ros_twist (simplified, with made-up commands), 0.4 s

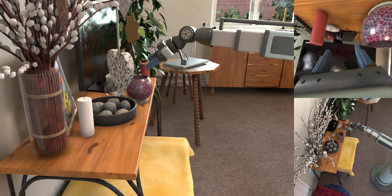R 813 -306 146, 76 -23 -60, 8 96 -27, 64. Camera 723 825 377, 9 -94 -34, -100 -9 -1

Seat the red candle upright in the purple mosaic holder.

twist: {linear: {x: -0.047, y: -0.131, z: -0.004}, angular: {x: 0.42, y: -0.22, z: -0.50}}
gripper: {position: 0.068}
